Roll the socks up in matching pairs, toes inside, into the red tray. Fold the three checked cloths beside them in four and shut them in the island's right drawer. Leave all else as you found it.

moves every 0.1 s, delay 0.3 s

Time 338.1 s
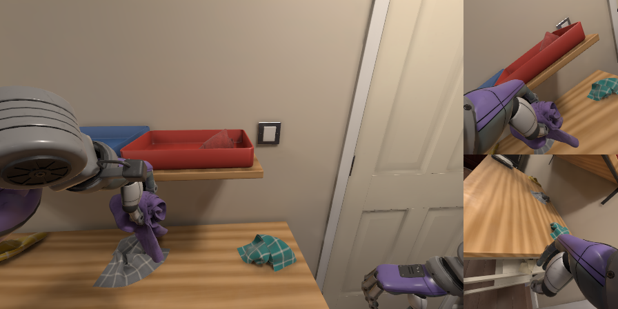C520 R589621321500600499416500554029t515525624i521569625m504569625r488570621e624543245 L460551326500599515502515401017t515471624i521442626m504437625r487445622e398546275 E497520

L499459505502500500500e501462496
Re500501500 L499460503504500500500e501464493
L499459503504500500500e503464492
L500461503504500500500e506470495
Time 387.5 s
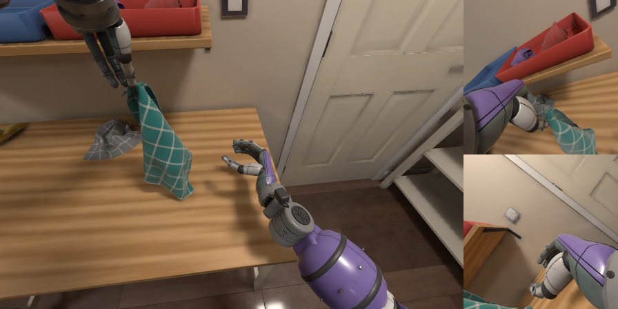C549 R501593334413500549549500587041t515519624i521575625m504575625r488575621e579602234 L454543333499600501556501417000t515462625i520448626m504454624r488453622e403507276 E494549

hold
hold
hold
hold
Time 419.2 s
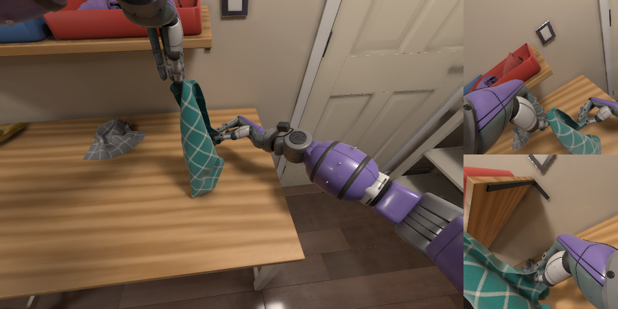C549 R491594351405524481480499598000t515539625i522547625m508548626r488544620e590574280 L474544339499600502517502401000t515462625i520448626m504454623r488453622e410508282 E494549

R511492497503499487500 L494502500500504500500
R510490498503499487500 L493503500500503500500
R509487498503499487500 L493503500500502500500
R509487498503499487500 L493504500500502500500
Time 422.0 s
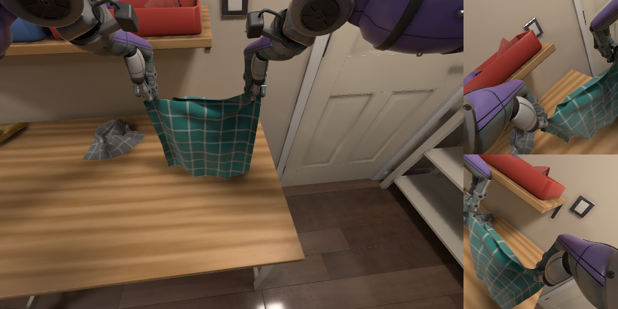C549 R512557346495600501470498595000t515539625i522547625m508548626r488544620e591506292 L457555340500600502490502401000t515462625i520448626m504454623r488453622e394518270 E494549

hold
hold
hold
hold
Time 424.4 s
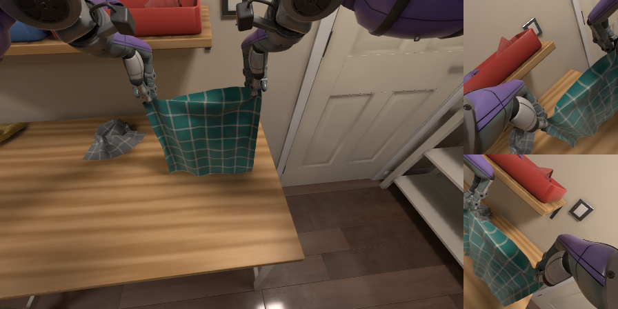C549 R512555345500600501470499595000t515539625i522547625m508548626r488544620e590505292 L457555340500600502490502401000t515462625i520448626m504454623r488453622e394518270 E494549

R500510506 L499510506
R500509505 L499509505
R501511499e500500500 L500511498
R501512491e504501498 L501512491499500500500
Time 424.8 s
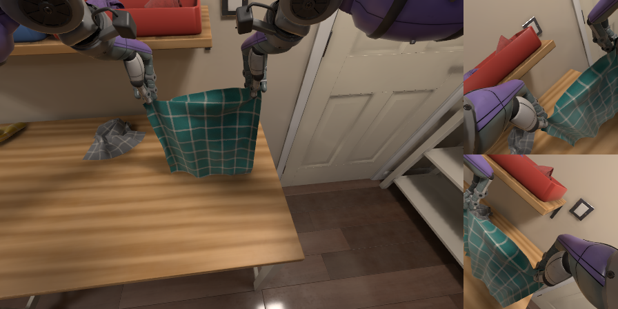C549 R512557347499600501470499595000t515539625i522547625m508548626r488544620e589506293 L457557341500600502490502401000t515462625i520448626m504454623r488453622e394520271 E494549

R501513487499500500500 L501513487
R501514487 L501514487499500500500
R502513487498500499500 L501514488498500500500
R501512487498500499500 L501512488497500500500
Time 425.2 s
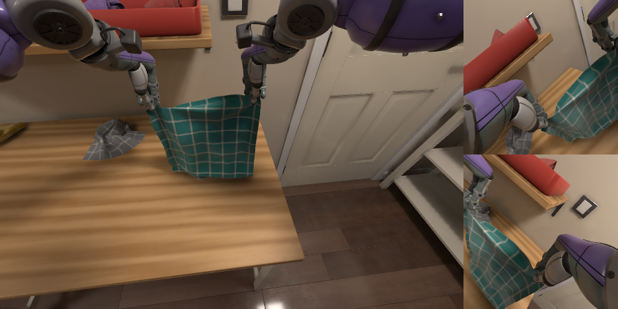C549 R512562345500600501470499595000t515539625i522547625m508548626r488544620e590508293 L457562340500600501489501401000t515462625i520448626m504454623r488453622e393522270 E494549

R501512487497500499500 L501511487497500500500
R501512488 L501512487498501500500
R501512488498500499500 L501512488498500500500
R502512488497500499500 L502512488497500500500
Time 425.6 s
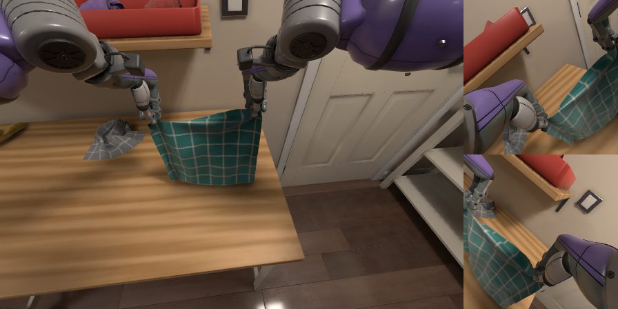C549 R512567340500600498470502595000t515539625i522547625m508548626r488544620e592510293 L457567334500600498490498401000t515462625i520448626m504454623r488453622e392524268 E494549

R502512487497500499500 L502511488497500500500
R501512488497500499500 L502512487497500501500
R501512488497500499500e500501500 L501512488497500501500e498500498
R501512489497500499500 L501513488497500500500
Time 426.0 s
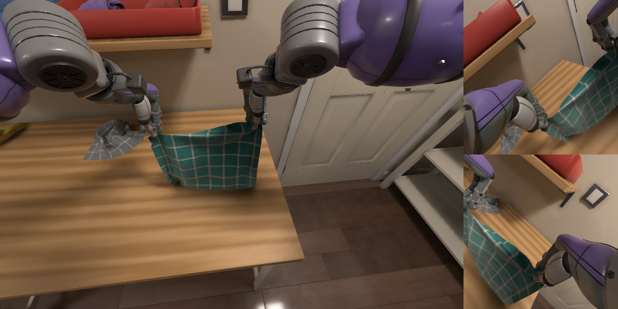C549 R513572335501600495470506595000t515539625i522547625m508548626r488544620e593512293 L458572329500600495489495401000t515462625i520448626m504454623r488453622e390526267 E494549

R501512488497500499500 L501512489496500500500
R501512488497500499500 L501512489496500500500
R501512489496500499500 L501512489496500501500
R501512489496500499500 L501512489496500501500
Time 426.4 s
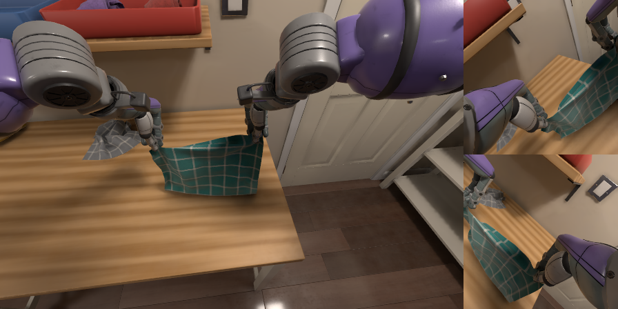C549 R514577329503600491470510595000t515539625i522548625m508548626r488544620e593512293 L459577324499600491490491401000t515462625i520448626m504454623r488453622e390526266 E494549

R501512489496500499500 L501511489496500500500
R501512489497500499500 L501512489497500500500
R501513491496500498500 L501513491496500500500
R500514493496499498500 L501515493496500501500
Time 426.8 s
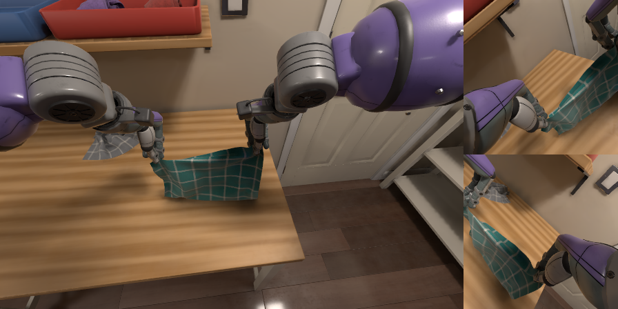C549 R514582324504599485470515594000t515539625i522548625m508548626r488544620e593515293 L459582319498599485490485402000t515462625i520448626m505454623r488453622e390528266 E494549

R500515495496500499500e497503503 L501515495496501501500
R501515495496500499500 L501515495496501500500
R501514495496500499500 L500514495496500500500
R500514495497500499500 L500513495496500500500
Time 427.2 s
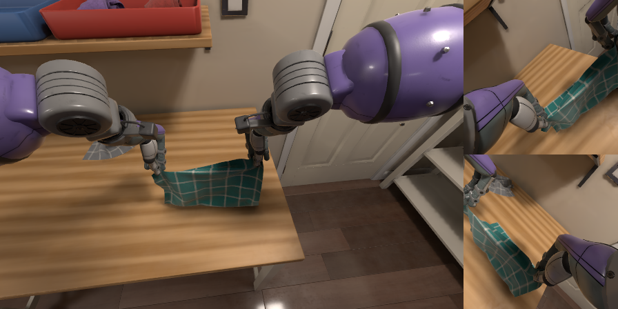C549 R514588321506598480470521593000t515539625i522548625m508549626r488544620e591517295 L459588315497598480490479403000t515462625i520448626m505454623r488453622e390531267 E494549

R500509497498500499500 L500509496
hold
L500500500
hold
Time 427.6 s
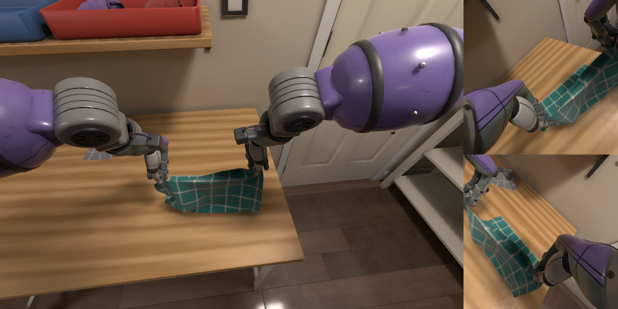C549 R515594318508597475471526592000t515539625i522548625m508549626r488544620e590519296 L460593313498597474489474404000t515462625i520448626m505454623r488453622e390533267 E494549

hold
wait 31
R500504502 L499504502499500501500
R500509504499500500500 L499509504
R500511505498500499500 L499511505498500500500
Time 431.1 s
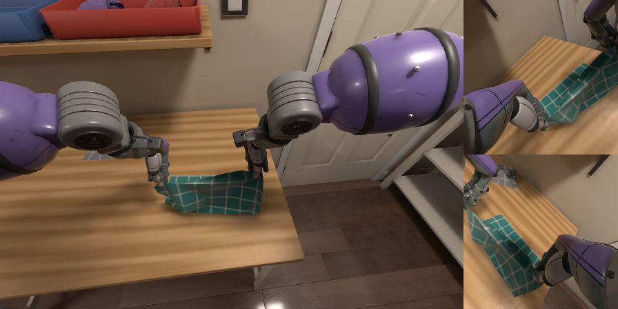C549 R515594318508596475471526592000t515539625i522548625m508549626r488544620e590519296 L460594313498597474489474404000t515462625i520448626m505454623r488453622e390533267 E494549

R500510505498500499500 L499511505
R500510504 L499510504498500500500e504501504
R500511504498500500500 L499510504
R501511505 L499510505499500501500
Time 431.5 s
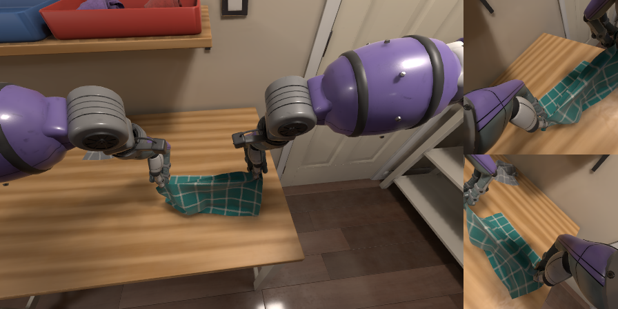C549 R515598320509596473471528591000t515539625i522548625m508549626r488544620e589521297 L459598314497596472489472405000t515462625i520448626m505454623r488453622e391535268 E494549

R501511505498500499500 L499511505498500500500
R500510506 L499510506
R499509507 L498509506499500500500
R499509507499500500500 L498509507
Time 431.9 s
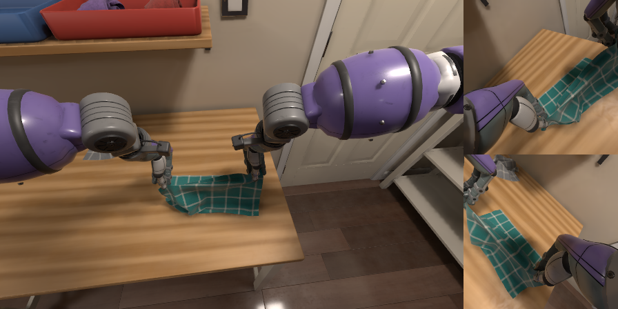C549 R515602322509595470471531591000t515539625i522548625m508549626r488544620e588524298 L459602316496595469489469406000t515462625i520448626m505454623r488453622e393536270 E494549

R500509507 L499509507
R500509507 L499509507499499500500
R500509507499500499500e495501503 L499509507
R499509507 L499509508499500500500
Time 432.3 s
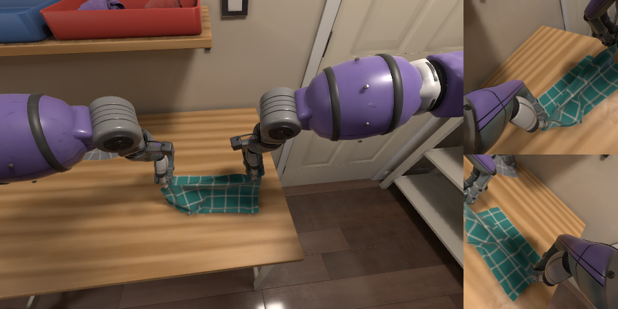C549 R514606325509595469471532590000t515539625i522548625m508549626r488544620e586526299 L458606319497595468489468406000t515462625i520448626m505454623r488453622e394538271 E494549

R499508508 L499509507
R500509507499500500500 L499509507499500501500
R500509507 L499509507
hold
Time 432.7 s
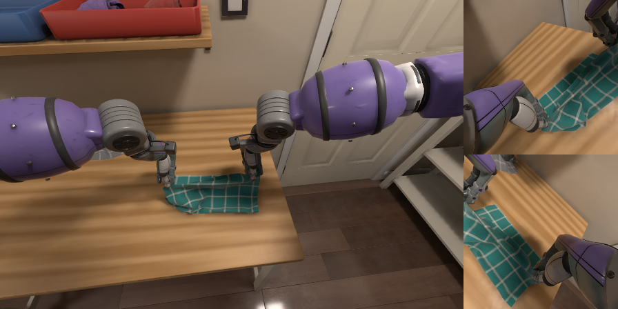C549 R514610328510594468472534590000t515539625i522548625m508549626r488544620e584527300 L458610322497594467490467406000t515462625i520448626m505454623r488453622e396539273 E494549

R500502502
L500500500
hold
hold
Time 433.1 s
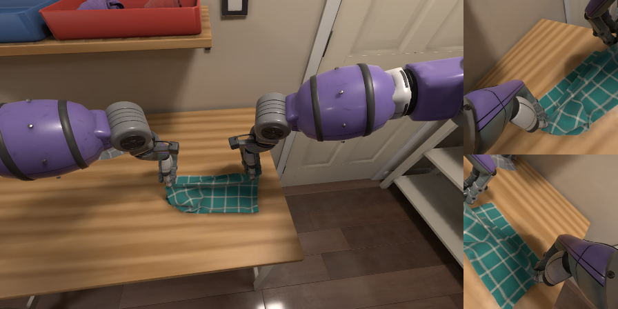C549 R514612330510594467472534590000t515539625i522548625m508549626r488544620e583529301 L458612324496594466490466407000t515462625i520448626m505454623r488453622e397541274 E494549

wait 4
R501494495 L500494497
R501488490501499500500 L500488495501500499500
R501485489 L500485493e495490496
R502486489501500500500 L500486493501500500500
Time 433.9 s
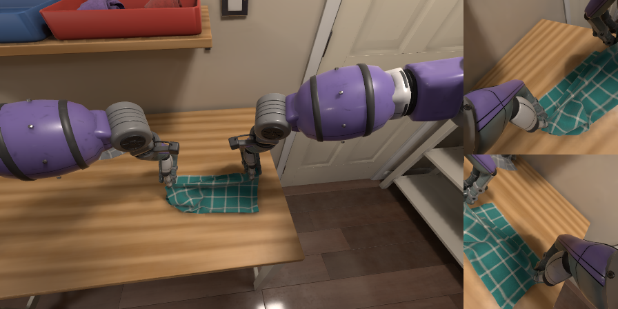C549 R514612329510594467472534590000t515539625i522548625m508549626r488544620e583528301 L458612324496594466490466407000t515462625i520448626m505454623r488453622e397540274 E494549

R502486489 L501485494
R502486488501500500500 L501486493501500500500
R501485489 L500486493
R501485488501500500500e505489496 L500486493501500500500
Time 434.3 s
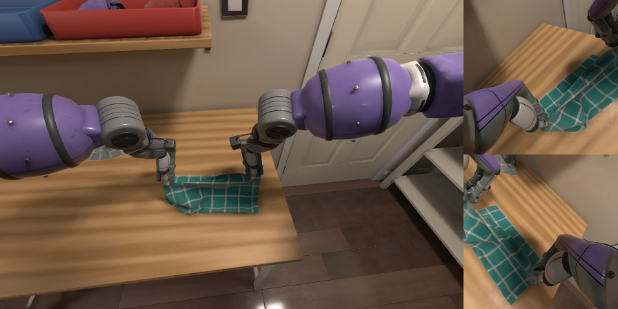C549 R515606325510595469471533590000t515539625i522548625m508549626r488544620e586525299 L458606321497595468490468406000t515462625i520448626m505454623r488453622e395537273 E494549

R501487487500500500500 L501486490
R502488486499500500500 L501487487499501500500
R502488485 L501488486
R502487486499500499500 L501487486498500500500
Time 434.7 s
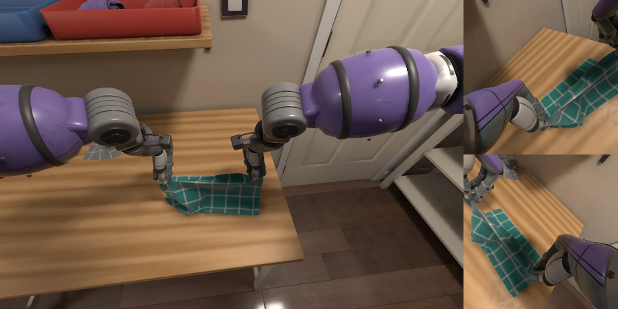C549 R515600320510595471471531591000t515539625i522548625m508549626r488544620e588521297 L459601318497595469490469405000t515462625i520448626m505454623r488453622e393535271 E494549

R502488486498500499500 L501487485
R501487485 L501487485
R502488485 L501488486498500501500
R502489485498500499500 L501489485
